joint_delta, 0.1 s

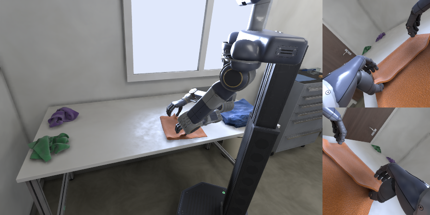R joints 93 -3 -47 80 61 -84 -100, 404 -248 832, 30 30 -90, 65 63 43, 46, tips 15 16 125, 21 77 125, 4 76 125, -13 77 122, -28 79 109. L joints -22 31 -102 74 -17 -111 127, 299 -59 834, 42 11 -90, -87 -21 -44, 45, tips 15 -17 125, 21 -76 125, 4 -77 125, -13 -77 122, -27 -79 109. Torso joints 693. Base. Camera 169 891 1491, 25 -85 -46, -95 -30 4

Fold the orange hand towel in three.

R499499499500500502500498t500502499i500500500m500500500r499500500l500500500 L500500500500500500500499t500500500i500500500m500500500r500500500l500500500 B500500500
